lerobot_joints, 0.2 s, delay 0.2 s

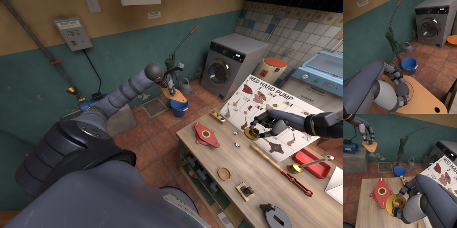R joints 59 45 -49 113 83 -72 25, 481 -83 270, -25 30 -92, 77 64 0, 12, tips 13 28 124, 16 64 125, 6 45 62, -10 43 56, -22 42 51. L joints 24 52 -12 121 34 -91 75, 532 338 227, 22 -26 -94, -77 -64 0, 26, tips 15 -23 124, 24 -63 125, 6 -65 125, -10 -43 56, -22 -42 51. Torso joints 790. Base. Head 36 51. Camera 113 44 646, 51 37 -78, 59 -81 0
{"right_j1.pos": 58.5, "right_j2.pos": 44.9, "right_j3.pos": -49.0, "right_j4.pos": 112.7, "right_j5.pos": 82.9, "right_j6.pos": -71.8, "right_j7.pos": 25.0, "right_grip.pos": 12, "right_thumb_x.pos": 13.2, "right_thumb_y.pos": 27.7, "right_thumb_z.pos": 124.4, "right_index_x.pos": 16.5, "right_index_y.pos": 63.7, "right_index_z.pos": 125.1, "right_middle_x.pos": 6.2, "right_middle_y.pos": 44.7, "right_middle_z.pos": 62.3, "right_ring_x.pos": -9.7, "right_ring_y.pos": 43.3, "right_ring_z.pos": 56.2, "right_little_x.pos": -22.0, "right_little_y.pos": 41.9, "right_little_z.pos": 50.7, "left_j1.pos": 23.6, "left_j2.pos": 52.1, "left_j3.pos": -12.3, "left_j4.pos": 121.4, "left_j5.pos": 34.1, "left_j6.pos": -91.5, "left_j7.pos": 74.7, "left_grip.pos": 27, "left_thumb_x.pos": 14.9, "left_thumb_y.pos": -22.7, "left_thumb_z.pos": 124.2, "left_index_x.pos": 23.9, "left_index_y.pos": -63.0, "left_index_z.pos": 125.2, "left_middle_x.pos": 5.6, "left_middle_y.pos": -64.7, "left_middle_z.pos": 124.8, "left_ring_x.pos": -10.4, "left_ring_y.pos": -43.0, "left_ring_z.pos": 56.2, "left_little_x.pos": -22.0, "left_little_y.pos": -41.7, "left_little_z.pos": 51.2, "t1.pos": 790.0, "forward.pos": 0.0, "left.pos": 0.0, "turn_left.pos": 0.0, "pan.pos": 35.8, "tilt.pos": 50.9}

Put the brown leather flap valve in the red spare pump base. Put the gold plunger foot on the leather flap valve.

{"right_j1.pos": 58.7, "right_j2.pos": 44.7, "right_j3.pos": -49.1, "right_j4.pos": 112.8, "right_j5.pos": 82.8, "right_j6.pos": -71.9, "right_j7.pos": 25.3, "right_grip.pos": 0, "right_thumb_x.pos": 18.2, "right_thumb_y.pos": 49.7, "right_thumb_z.pos": 117.4, "right_index_x.pos": 18.8, "right_index_y.pos": 43.5, "right_index_z.pos": 117.3, "right_middle_x.pos": 6.2, "right_middle_y.pos": 44.8, "right_middle_z.pos": 62.3, "right_ring_x.pos": -9.8, "right_ring_y.pos": 43.5, "right_ring_z.pos": 56.2, "right_little_x.pos": -21.7, "right_little_y.pos": 41.9, "right_little_z.pos": 50.6, "left_j1.pos": 23.3, "left_j2.pos": 52.4, "left_j3.pos": -11.9, "left_j4.pos": 121.5, "left_j5.pos": 34.4, "left_j6.pos": -91.3, "left_j7.pos": 74.7, "left_grip.pos": 12, "left_thumb_x.pos": 16.2, "left_thumb_y.pos": -43.4, "left_thumb_z.pos": 118.7, "left_index_x.pos": 22.0, "left_index_y.pos": -52.9, "left_index_z.pos": 122.3, "left_middle_x.pos": 5.8, "left_middle_y.pos": -54.5, "left_middle_z.pos": 120.3, "left_ring_x.pos": -10.7, "left_ring_y.pos": -42.5, "left_ring_z.pos": 55.8, "left_little_x.pos": -21.4, "left_little_y.pos": -41.1, "left_little_z.pos": 51.8, "t1.pos": 790.1, "forward.pos": 0.0, "left.pos": 0.0, "turn_left.pos": -5.7, "pan.pos": 35.8, "tilt.pos": 50.9}
